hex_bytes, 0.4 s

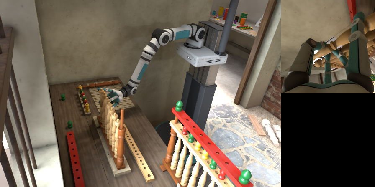R -176 813 1179, -67 3 -74, 74 -2 -67, 24, tips 0 -20 146, 95 -31 143, 13 15 146, -13 15 146, -90 -29 145. Base. Camera 1004, 4 52 85, 100 -7 0

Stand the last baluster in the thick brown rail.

80B7FF7FD800800800D598006EC88F7F480180C7E88AB82E80F8B0831800800800800800800
